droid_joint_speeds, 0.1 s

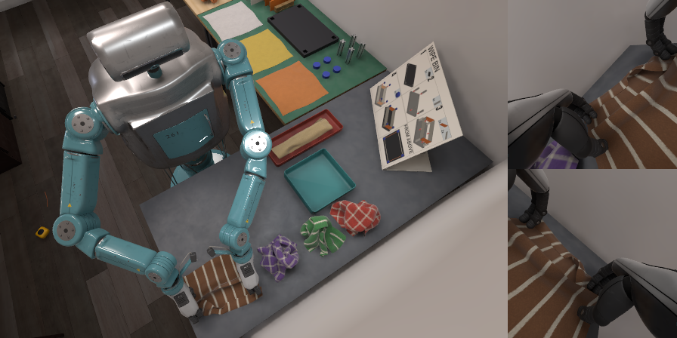R joints 66 40 -68 85 34 -61 56, 633 -245 775, 2 0 -100, 100 -10 2, 35, tips 15 22 124, 21 72 125, 4 72 126. L joints 81 -10 -90 40 42 -54 59, 661 -55 775, 2 0 -100, -100 10 -1, 42, tips 14 -19 124, 21 -77 126, 4 -76 125. Torso joints 235. Base. Camera 757 -40 1781, -40 19 -90, 51 86 -5

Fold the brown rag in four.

[0.00, 0.00, 0.00, -0.01, 0.00, 0.00, 0.00, 0.76, 0.005, 0.055, -0.011, 0.000, -0.033, -0.005, 0.000, -0.012, -0.004, 0.00, -0.01, 0.00, -0.02, 0.01, 0.01, -0.01, 0.58, 0.003, -0.042, -0.010, 0.001, 0.013, -0.006, 0.002, 0.009, -0.002, -0.001, 0.000, 0.000, 0.00]
